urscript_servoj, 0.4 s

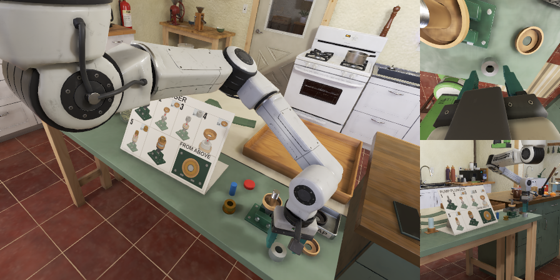R joints 12 85 118 95 -82 -63 -127, 559 -372 56, 0 -1 -100, 29 -96 1, 58. Torso joints 540. Base. Camera 157 -295 609, 75 32 -58, 46 -88 11
servoj([0.2014, 1.4915, 2.0521, 1.6664, -1.4291, -1.0956, -2.2151])
rq_move(99)
set_torso([0.540])
set_base([0.000, 0.000, 0.0000])

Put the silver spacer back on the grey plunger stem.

servoj([0.2021, 1.4836, 2.0557, 1.6600, -1.4225, -1.0917, -2.2132])
set_base([0.000, 0.000, 0.0002])
